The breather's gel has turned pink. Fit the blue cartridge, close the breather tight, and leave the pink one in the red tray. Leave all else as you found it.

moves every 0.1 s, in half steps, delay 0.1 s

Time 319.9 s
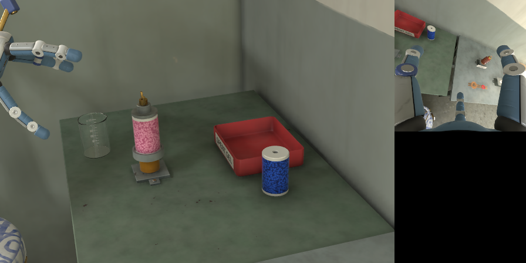C526 R442577465587548509509503400142t500418647i571541647m429541647e349564529

hold
R503502513497498503500t500506500i495497500m505497500
R506508533495494509500t500512500i490494500m510494500
R511514563493490515500t500511500i490494500m510494500
R515520584491486521500t500509499i491495499m509495499e495524529
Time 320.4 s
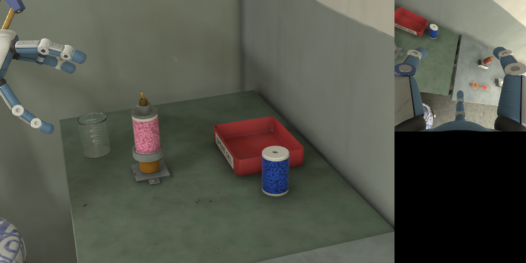C526 R443579469585551511512501401130t500427647i563536647m437536647e349564530

R516522598488484524500t500506500i491495500m509495500e498526532
R520524603487484526500t500505500i490495500m510495500e499524527
R520524606487482526500t500506500i490494500m510494500e498520522
R520526606489482527500t500507500i490494500m510494500e503516515
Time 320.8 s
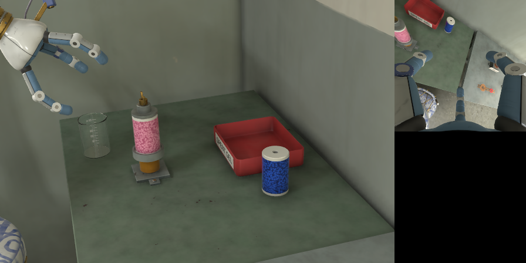C526 R446583487575564514521496402110t500435647i554531647m446531647e348570536

R520526606489482527500t500508500i490494500m510494500e508512512
R520524609489482527500t500508500i496498500m504498500e514510511
R521524607487482526500t500508500i496498500m504498500e521506509
R521524604487482526500t500508500e526502506
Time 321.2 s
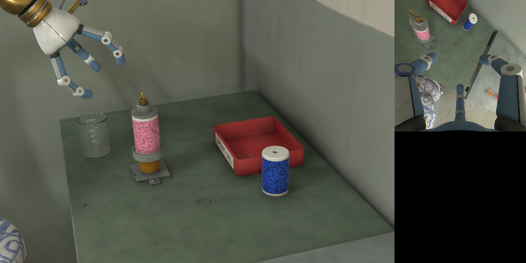C526 R450590513557581515536492407087t500445647i543525647m457525647e350573539

R520524603490482525500t500501500i494496499m506496499e532502505
R519522598491484524500t500514498i477487494m523487494e539502503
R517516578492488519500t500501500i499499500m501499500e536502503
R512512556494490513500t500501500i506503501m494503501e530500501
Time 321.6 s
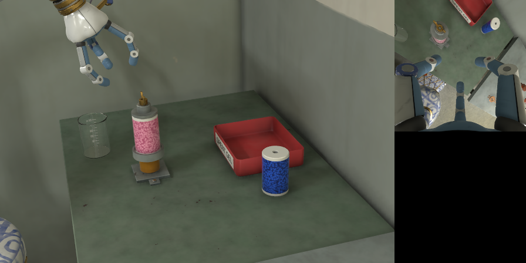C526 R454596534540591513547491412060t500455646i530517644m470517644e356574541

R506506531499494507500e516500500
R503502513
hold
Ri501501500m499501500
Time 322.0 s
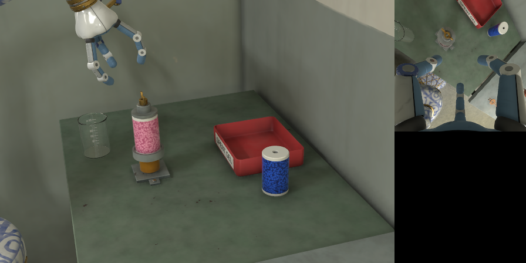C526 R455597540535593512550492414077t500453647i540523647m460523647e360575541

R500498500
hold
R502502504499498502500t500503500i497498500m503498500
R509514518495492509500t500509500i492495500m508495500
R518526535491488518500t500512500i490494500m510494500
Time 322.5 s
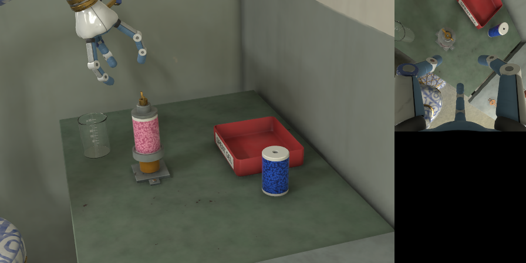C526 R455597541534593512552492415075t500454647i539523647m461523647e361575541

R524536550488484524500t500505500i497498500m503498500
R528542558486480527500t500511497i486492496m514492496
R529544559487478528500t500503500i498499500m502499500
R529542557487480528500t500507499i491495498m509495498e593518483
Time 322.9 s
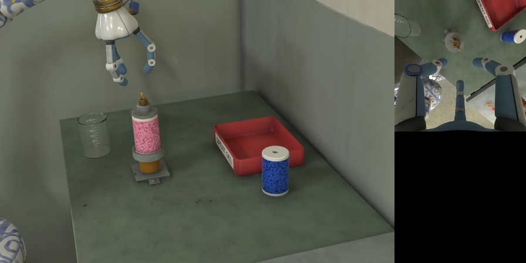C526 R459606551516599506563495422049t500467645i528516645m472516645e373576541

R522534546490484522500t500518494i479488491m521488491e580512477
R515522533495488516500t500503499i496498499m504498499e560510479
R508512519t500494502i507504503m493504503e533506488
R503504505e508500496
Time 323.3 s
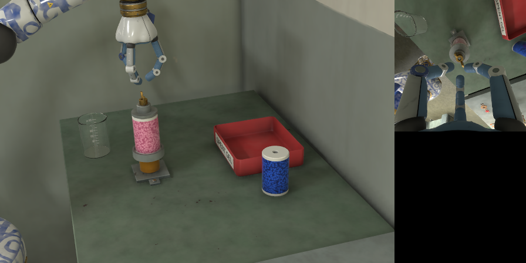C526 R463612560500600500571500430026t500476643i517510642m483510642e390580537

hold
R498498499500500500500
hold
Ri501501500m499501500
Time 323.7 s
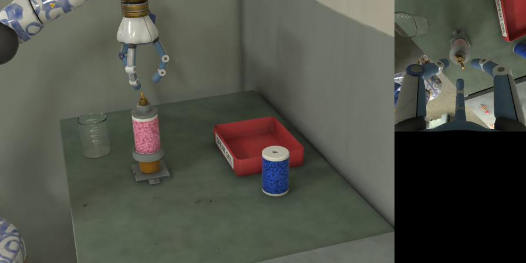C526 R463612560500600500571500430049t500467646i528516646m472516646e391580537

R501502498
R501516498
R498528499500502500500
R497534500
R497534500500502500500
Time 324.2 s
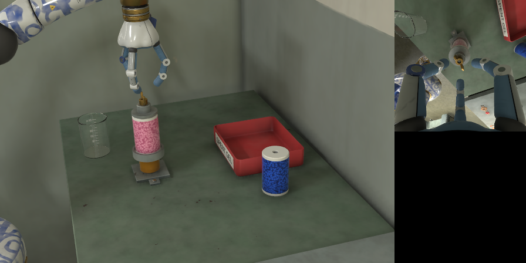C526 R463615560500600500571500430050t500467646i529517646m471517646e390581538

R498532499
R500524500
R500512500
hold
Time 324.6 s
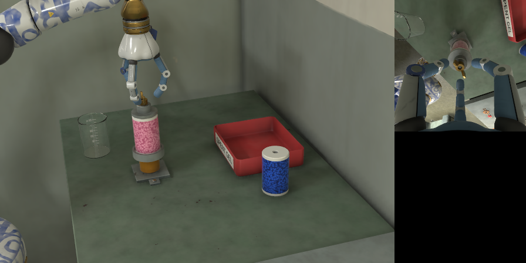C526 R463621560500600500570500429050t500467646i529517646m471517646e387582540

hold
R502498491
R504500480
R502500468
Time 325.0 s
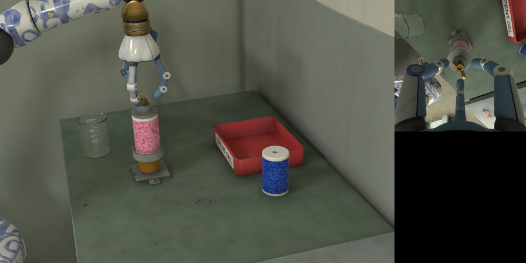C526 R463622559500600500570500429050t500467646i529517646m471517646e387582541

R499500463
R505498463
R515498466
R523498475
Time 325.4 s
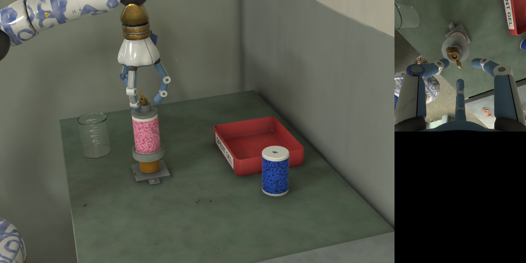C526 R463622552500600500570500429050t500467646i529517646m471517646e386580540

R524498486500498500500
R528500497500486500500
R531500507500472500500
R533500516500466500500
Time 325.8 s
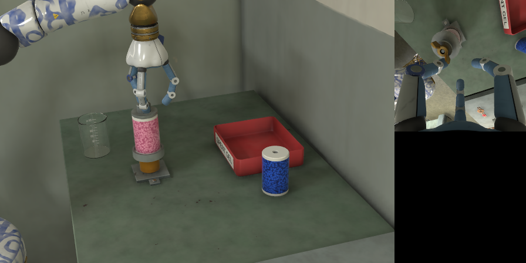C526 R469622549500600500575500434051t500466647i529517646m471517646e391581537

R531500522501464498500
R527500530501464498500t500502500
R520500536500464500500
R510500544500464500500t500502500
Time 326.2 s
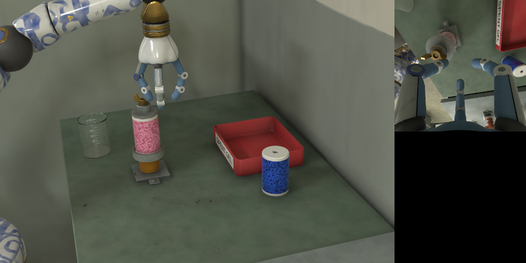C526 R475622554500600500590500455050t500467647i529517646m471517646e399583535

R498500547501466498500
R482500542503466500500t500499500
R471500536502464501500
R464500522500464500500t500496501
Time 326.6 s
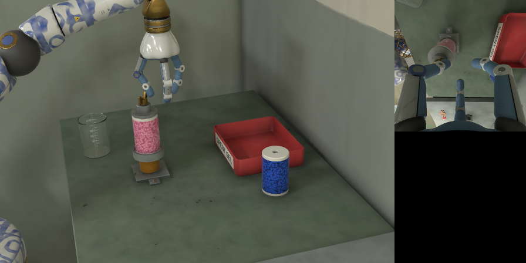C526 R473622562500600500598500480048t500470646i529517646m471517646e402586534

R461500507500464500500t500495501
R465498490500464500500t500494501
R475498477500464500500
R488498477500464500500t500495501
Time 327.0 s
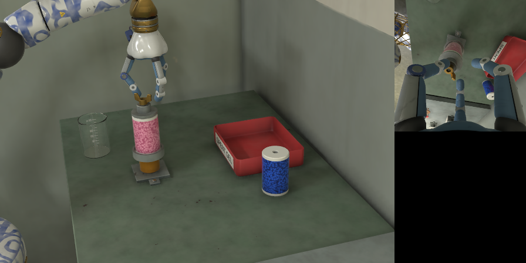C526 R466622563500600500600500507050t500468646i529517646m471517646e394582537

R497498485499468502500
R501498493499480502500
R501500496
hold
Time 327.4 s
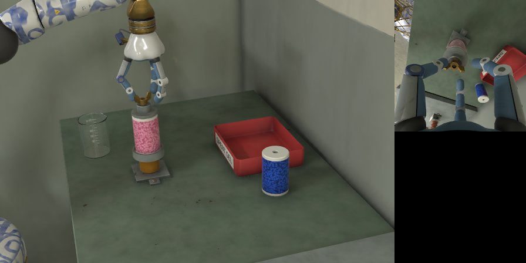C526 R465622561499600500597501525052t500465647i529517646m471517646e391580537

hold
R506500487t500500501
R513500474t500501500
R530500473
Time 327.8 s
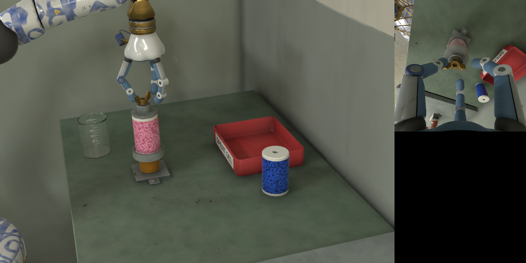C526 R466622559499600500597501525052t500464647i529517646m471517646e391580536

R544500481
R549500506t500503499
R541500528t500504499
R522500543t500505499
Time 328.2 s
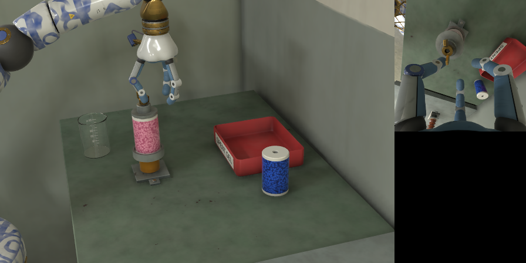C526 R474622558499600500597501525053t500463647i529517646m471517646e400583533

R501500550t500506499
R475500544t500506499
R458500530501500498500
R448498504
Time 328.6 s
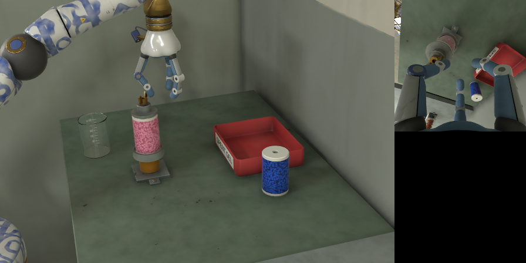C526 R473622566499600500597501525048t500471646i529517646m471517646e406587532

R451498481t500497501
R469498459t500495501
R490500448t500494501
R516500451t500494501
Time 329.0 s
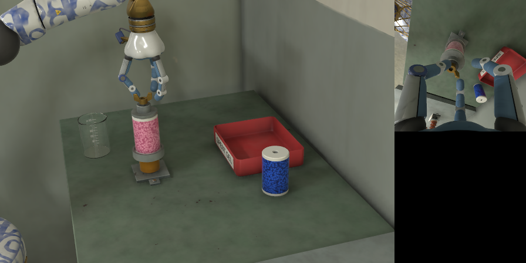C526 R465622562500600500597500525048t500471646i529517646m471517646e392581537

R537498463t500495501
R550498489
R551500513500498500500
R536500535
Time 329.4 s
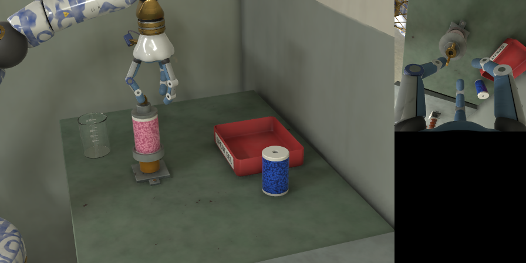C526 R473621557500600500597500525054t500462647i529517646m471517646e397581534

R516500547t500505499
R489500548t500506499
R469500542t500507499
R453500524
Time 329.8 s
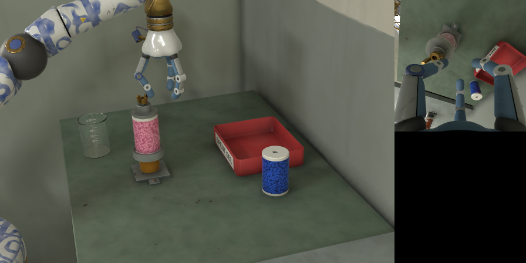C526 R474622565500600500597500526050t500467646i529517646m471517646e406587532

R447500499
R457500473t500497501
R474498456t500495501
R500498449t500494501
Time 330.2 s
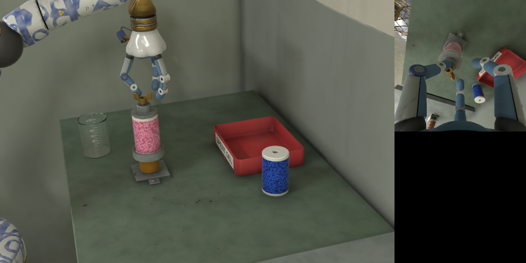C526 R466622564500600501597500526047t500471646i529517646m471517646e393582537

R524498455
R543500473t500496501
R552500496t500499500
R546500522t500501500
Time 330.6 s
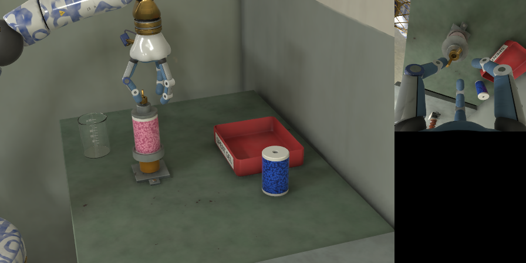C526 R471621557500600500597500525053t500463647i529517646m471517646e394580535

R533502539t500504499
R507500549t500506499
R484500549t500507499
R461500535t500505499
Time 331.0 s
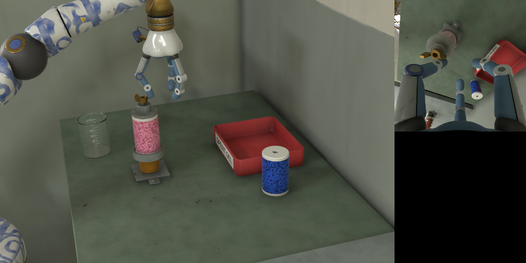C526 R476621564500600500597500526051t500466647i529517646m471517646e407587531

R449500515t500502500
R450498488500500500500t500499500
R462498467t500498500
R485498452t500498500
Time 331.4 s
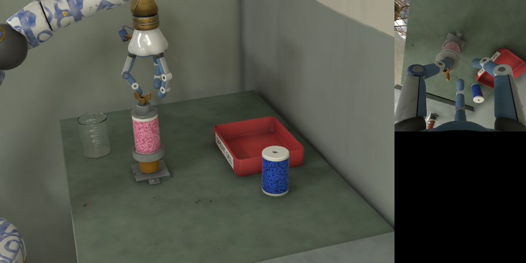C526 R466621565500600500597500526049t500469646i529517646m471517646e396583536

R509500451
R533500462
R545500482
R548498508
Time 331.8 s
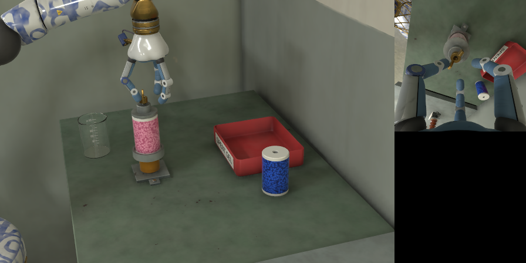C526 R469621557500600500597500526050t500468646i529517646m471517646e393580535

R541498528
R522502543
R498502550
R473500543
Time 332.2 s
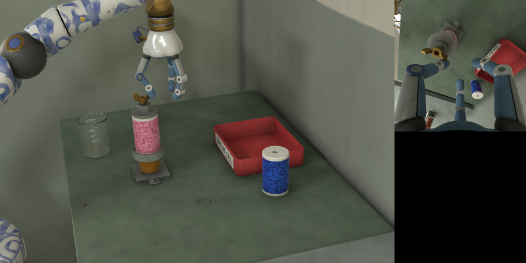C526 R476621563500600499597500526050t500468646i529517646m471517646e406587531

R457498527
R450498501
R455498476500498500500
R471498459e442462505
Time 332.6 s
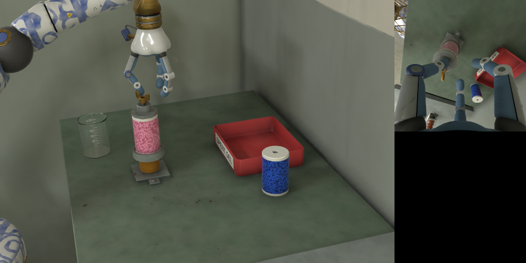C526 R468621566500600500597500526050t500468646i529517646m471517646e398584536

R493500451
R514500457
R527500470
R530500485
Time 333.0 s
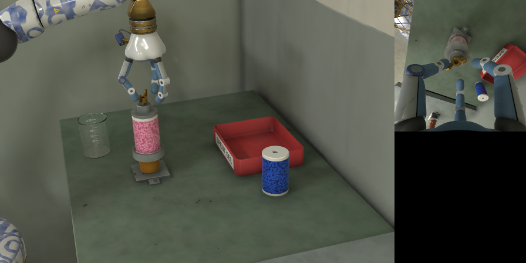C526 R467621558500600500596500527050t500468646i529517646m471517646e391579536

R521500496
R492504507
R464508512
R456508513
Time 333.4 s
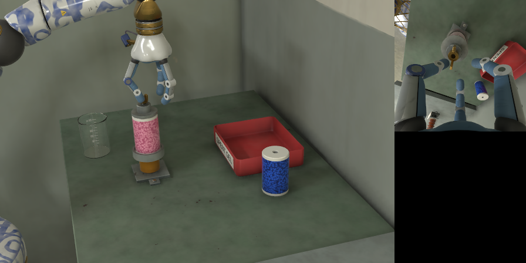C526 R469622557500600500596500527050t500468646i529517646m471517646e395580535

R464508512
R481506508
hold
hold
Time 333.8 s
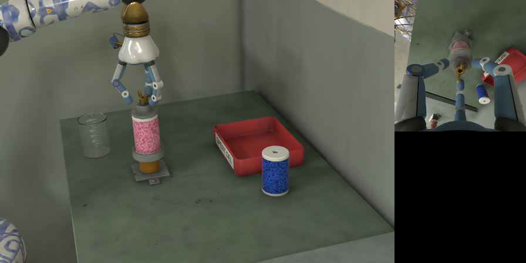C526 R463623560500600500596500527050t500468646i529517646m471517646e386578537

hold
R500502500500488500500t500502500i498499500m502499500
R500504500500474500500t500504500i496497500m504497500
R500502500500468500500
R499500502502468501500t500504500i496498500m504498500
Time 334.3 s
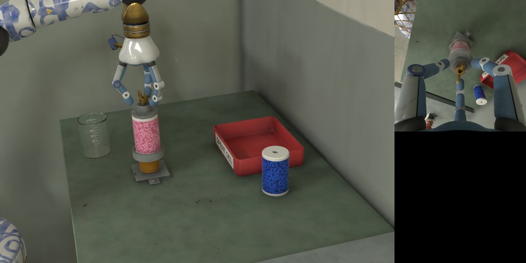C526 R463624560500600500594500535046t500469646i527516646m473516646e386578537

R500500500502470501500t500504500i496498500m504498500
R500500500500474500500i496498500m504498500
R500500500500484500500t500504500i496498500m504498500
Rt500504500i496498500m504498500
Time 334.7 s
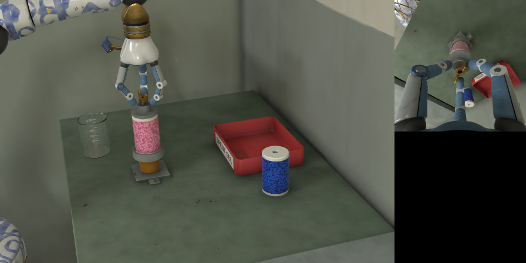C526 R463624560500600500584500554036t500474646i523513647m477513647e386577536

Ri496498500m504498500
Rt500504500i496497500m504497500
Rt500504501i496497500m504497500
Ri496497500m504497500
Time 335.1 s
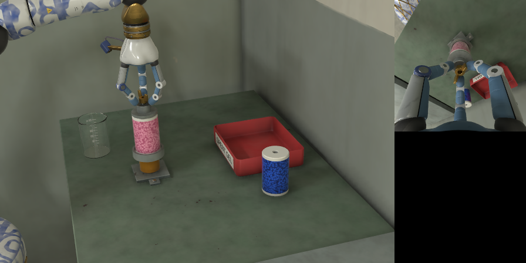C526 R463624560500600500583500556026t500479646i518511647m482511647e386577536

Rt500504500i496498500m504498500
Rt500505500i495498500m505498500
Rt500501500i495497500m505497500
Rt500503498i497498498m503498498
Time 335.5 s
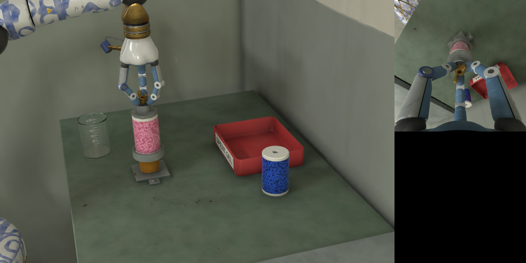C526 R463624560500600500583500556018t500482647i514509647m486509647e386577536

R501500498500498500500t500506497i494495496m507495496
R501500498500488500500t500509496i491494494m510494494
R500498500500478500500m509494494
R498496499500472500500
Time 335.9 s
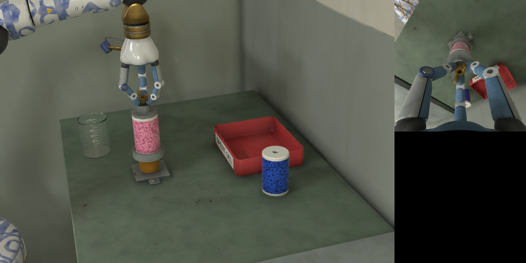C526 R463624560500600500581500559015t500483647i513508647m487508647e387576536

R498492499500474500500m508494495
R500476500500484500500
R503462497500498500500
R512460476500510500500
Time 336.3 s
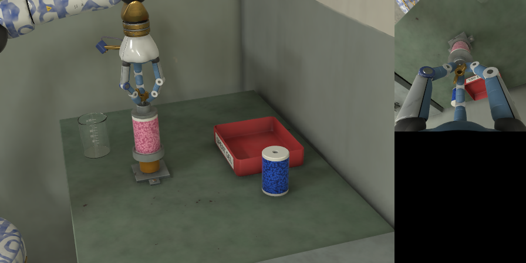C526 R463622560500600500570500572015t500483647i513507646m487508646e387575535

R523466452500520500500
R537480429500522500500
R545492416500524500500
R547504410500526500500
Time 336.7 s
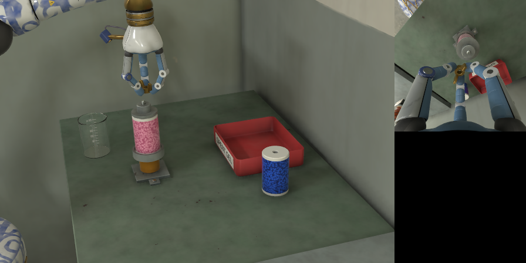C526 R467615551500600500577500564015t500483647i513507646m487508646e391574531

R549516408500528500500
R543540419498530499500
R534562432498532499500
R523582452498532499500
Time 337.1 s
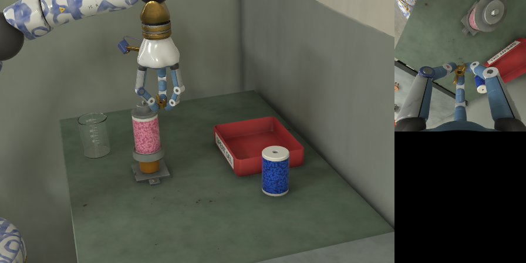C526 R477619533500600500588500547015t500483647i513507646m487508646e398575527

R514596470498528499500t500508496i492494495m507493496
R507604485498526499500
R502604494500524500500
R501602498500522500500
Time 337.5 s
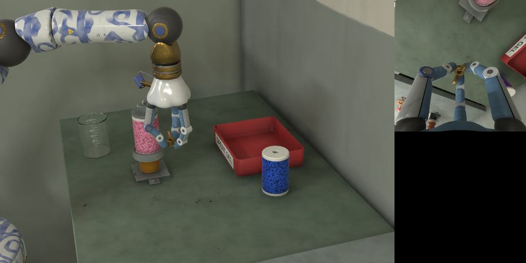C526 R481638525500600500596500527015t500483646i512507646m487507646e400580531

R500602500498522499500
R499594502498522499500
R497582500500518500500
R500560500501512498500
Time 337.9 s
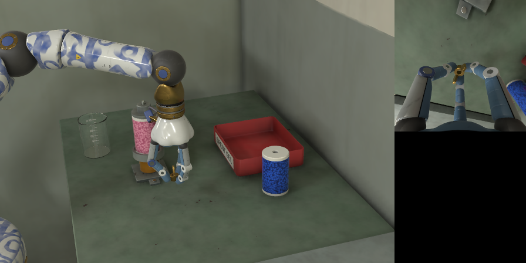C526 R481660525500600500599500511015t500483646i512507646m487507646e401588537

R501542498501508498500
R500532500
R498524499i494494496
R500512500
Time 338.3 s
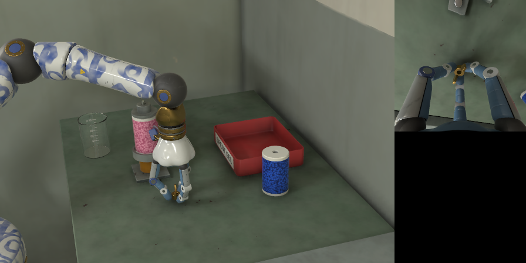C526 R481670525500600500600500504015t500483646i512507646m487507646e402592539

hold
hold
R500504500t500504498i497497498m504497498
R500502500t500501500i499500500m500500501
R500500500t500499500i501500500m499501500
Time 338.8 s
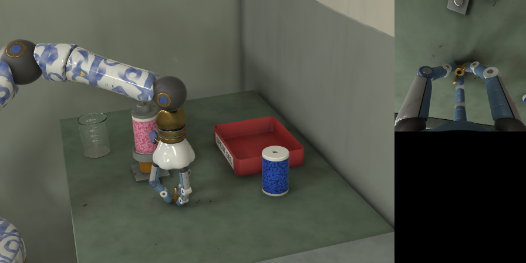C526 R481671525500600500600500504015t500483646i513507646m487507646e402592539

R500498500t500498500i501501500m498501500
Rt500498500i502501500m497501500
R500498500t500497500i503501500m497501500
Rt500491500i509505500m490505500
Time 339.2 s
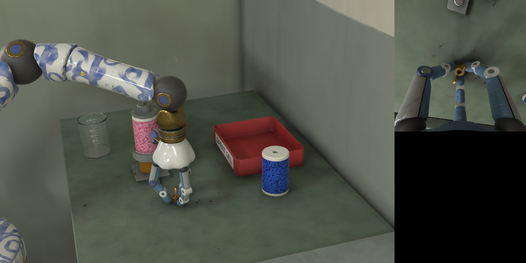C526 R481671525500600500600500504019t500481646i514508646m485508646e402592539

R500494500t500487500i513507500m487508500
R500474500t500490500m490506500
R500450500500502500500
R500424500500512500500t500499500
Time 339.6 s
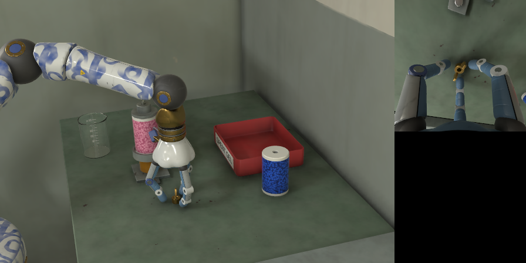C526 R481669525500600501600500504043t500469646i525514646m474514646e402591538

R500406500499522502500
R500390500500528500500
R500388500500532500500
R499386502500534500500
